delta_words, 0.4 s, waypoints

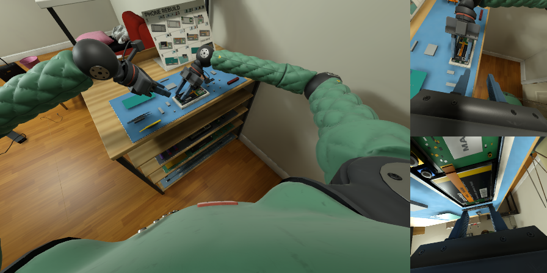R -121 450 545, -60 64 -47, 62 0 -78, 45. L -152 331 425, 53 74 42, 62 0 -78, 38. Base. Camera 505, 0 83 55, 100 0 0

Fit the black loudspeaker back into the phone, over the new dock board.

R down 8 near 2 tipaway 0 close 3 L right 0 tipaway 0 B500500500
